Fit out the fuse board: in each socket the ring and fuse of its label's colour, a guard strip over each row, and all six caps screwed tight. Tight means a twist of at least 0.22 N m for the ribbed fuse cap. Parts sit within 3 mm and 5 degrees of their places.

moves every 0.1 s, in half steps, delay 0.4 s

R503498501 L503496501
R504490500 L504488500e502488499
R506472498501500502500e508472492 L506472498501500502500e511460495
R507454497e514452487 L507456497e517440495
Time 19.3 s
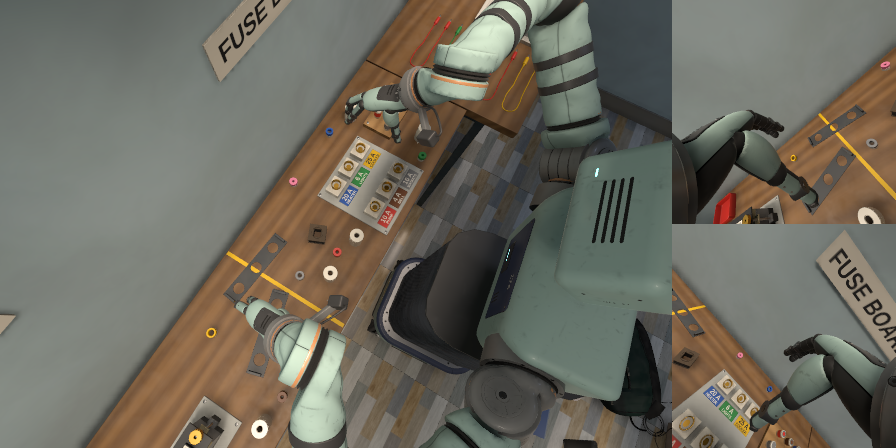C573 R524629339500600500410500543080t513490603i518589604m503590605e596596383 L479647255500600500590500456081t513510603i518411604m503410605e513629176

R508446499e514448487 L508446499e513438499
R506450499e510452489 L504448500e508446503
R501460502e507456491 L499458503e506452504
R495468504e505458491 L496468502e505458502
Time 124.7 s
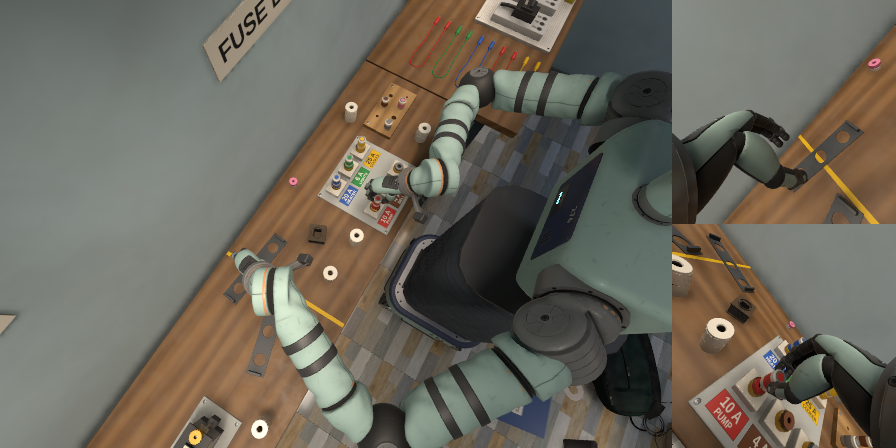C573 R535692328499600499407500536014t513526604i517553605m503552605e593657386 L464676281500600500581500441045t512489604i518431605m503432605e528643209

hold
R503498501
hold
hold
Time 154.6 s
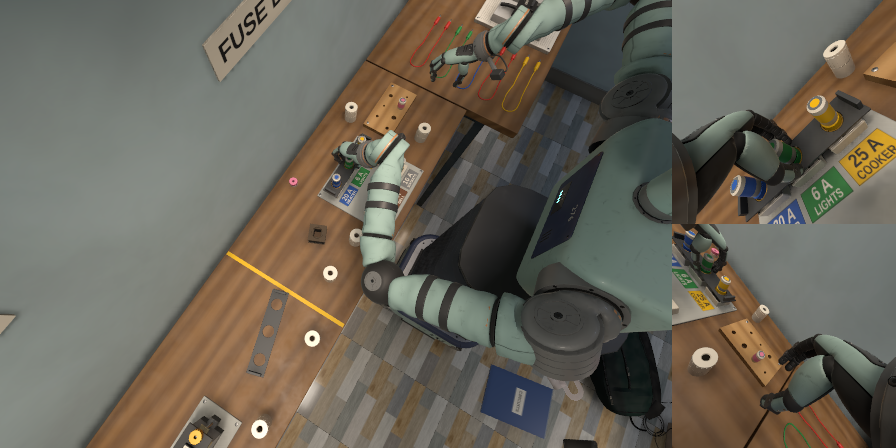C573 R580675408500600500407500536047t512510605i518569606m503569606e672617421 L517701359498600502586502449030t513482604i518440605m503438605e532666272

hold
hold
L501500497i500502499
Lt501500500i500498500m500499500
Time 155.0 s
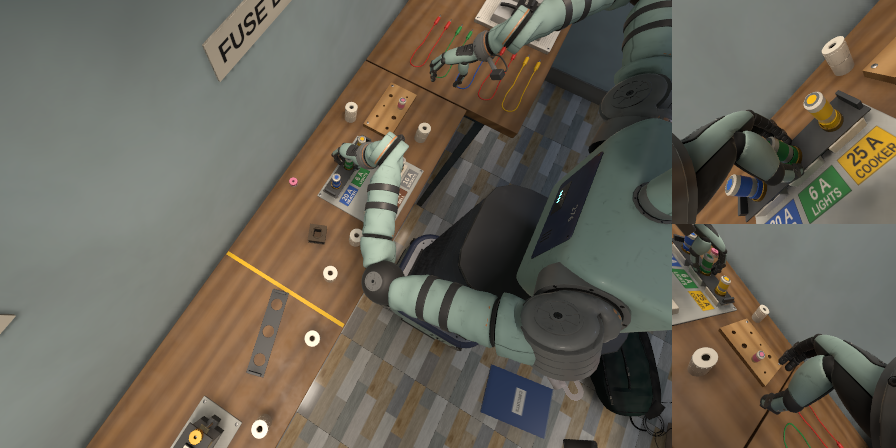C573 R580675408500600500407500536047t512510605i518569606m503569606e672617421 L517703359498600502586502449030t513482604i518440605m503438605e533667272

Lt500507500i500493500m500495500
Lt500509500i500492500m500493500
Lt500510500i500493500
Lt500509500m500497500
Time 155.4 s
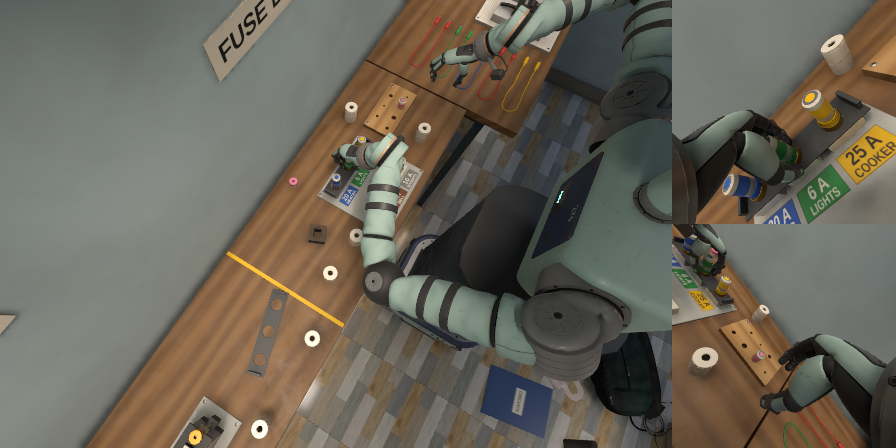C573 R580675408500600500407500536047t512510605i518569606m503569606e672617421 L517703359498600502586502449030t513481604i518439605m503437605e533667272

Lt500506500
Lt500501500
Lt500499500
hold
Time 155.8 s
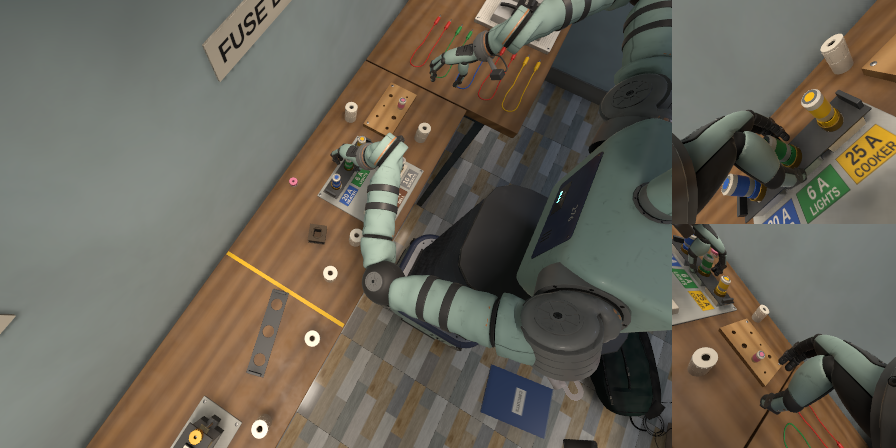C573 R580675408500600500407500536047t512510605i518569606m503569606e672617421 L517703359499600502586502449047t513490604i518431605m503431605e533667271

L501494497t500498500
L501480497
L501462497i500501500e491482505
L501438497e486474507
L500422496e485472510
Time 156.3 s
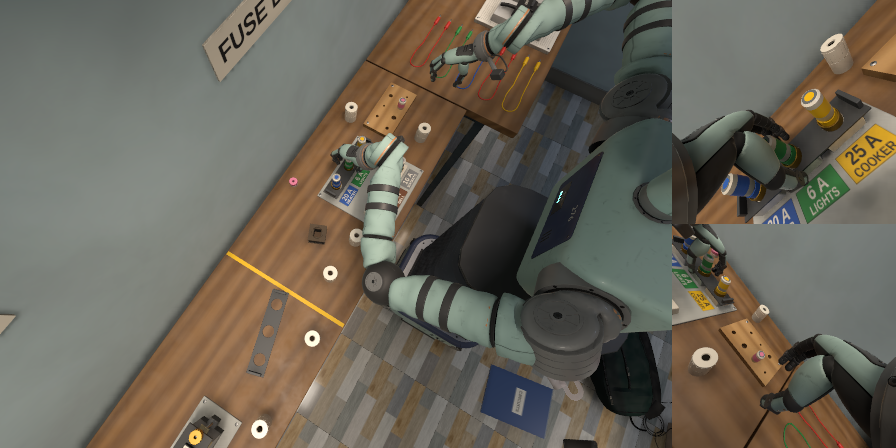C573 R580675408500600500407500536047t512510605i518569606m503569606e672617421 L517703359498600502586502449048t513491604i518431605m503431605e533667271

L494426485500498500500
L487442466500496500500
R501496497 L474470439500494500500
L464494415499494498500
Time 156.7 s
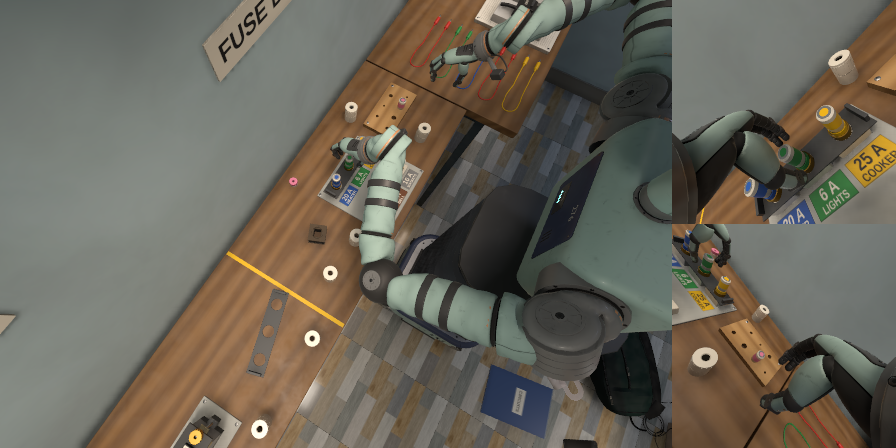C573 R580675408500600500407500536047t512510605i518569606m503569606e672617421 L517691359498600502586502449047t513491604i518432605m503431605e530663273

L457506403499494498500
L456510399500494500500
L457510398500492500500
L457508398499492498500
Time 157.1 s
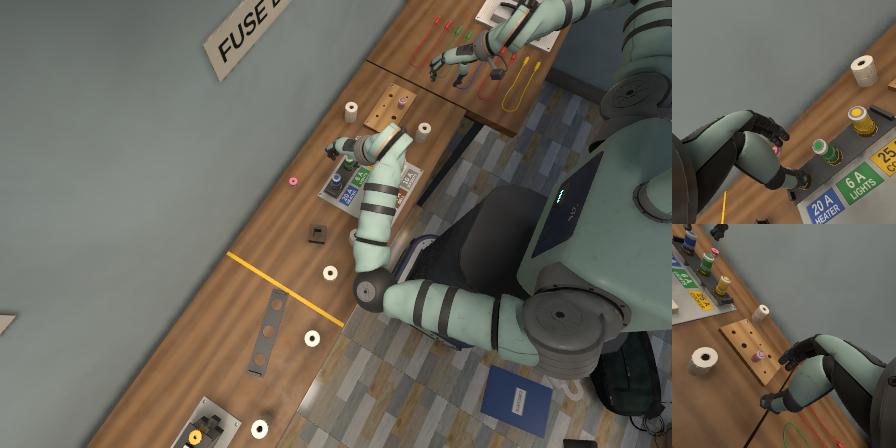C573 R580675408500600499407500536047t512510605i518569606m503569606e672617421 L510684345499600502588502452047t513491604i518432605m503431605e526662263

L456508401497492499500e501486409
L456510401497494499500
L456510399500494500500
L456510399500492500500
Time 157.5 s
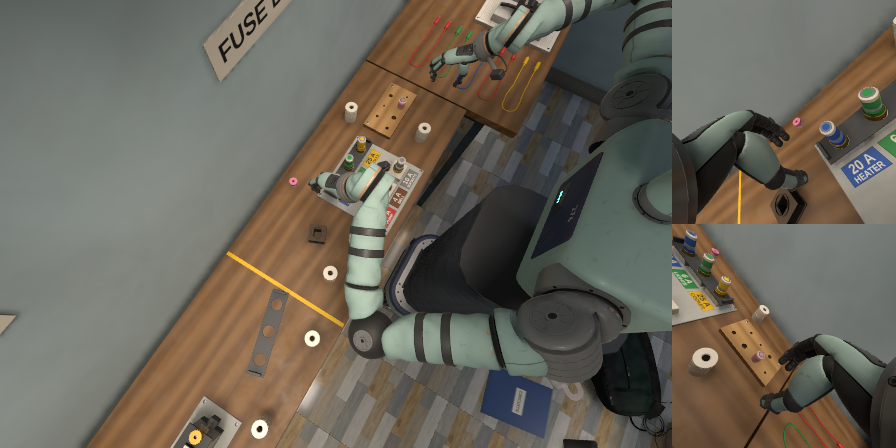C573 R580675408500600500407500536047t512510605i518569606m503569606e672617421 L501687325499600502590502457047t513491604i518432605m503431605e525663241

L456508401497492499500
L458508400497492499500
L458508400500492500500
L456508401500494500500
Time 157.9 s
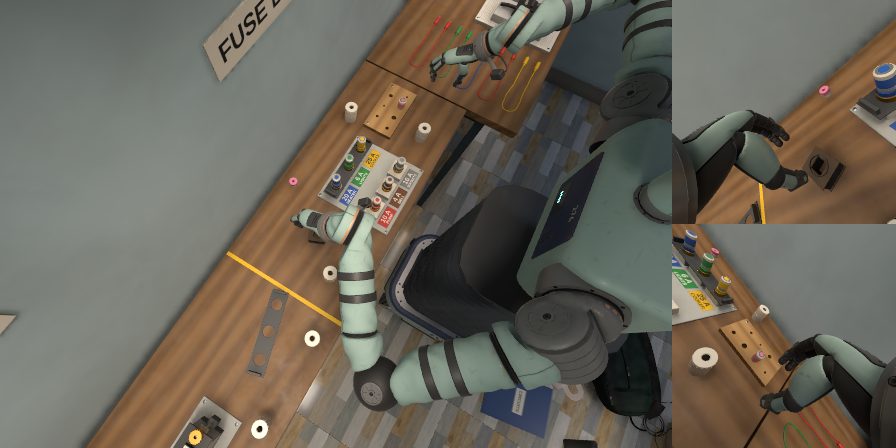C573 R580675408500600500407500536047t512510605i518569606m503569606e672617421 L491689303499600502592502461047t513491604i518432605m503431605e528659221

L456510401500494500500
L456510399498492501500
L456508399498492501500
L457508403500492500500
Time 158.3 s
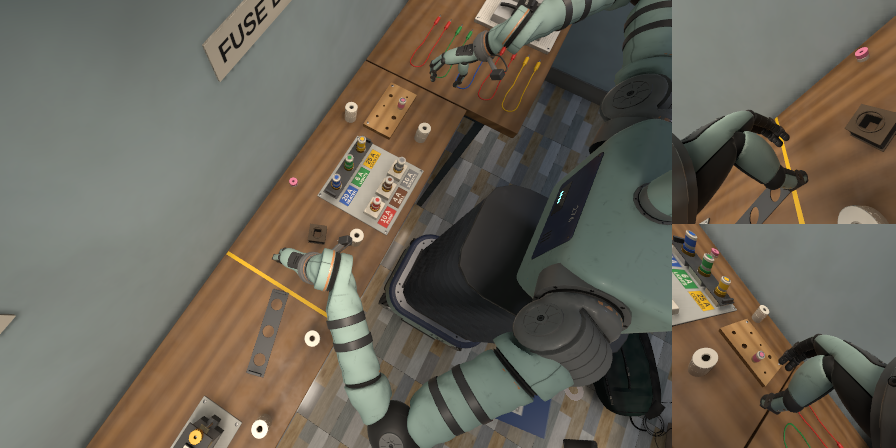C573 R580675408500600500407500536047t512510605i518569606m503569606e672617421 L482692281500600501594501466047t513491604i518432605m503431605e534653204

L461512410500494500500
L468518422498494501500
L479530448498494501500
L491536475
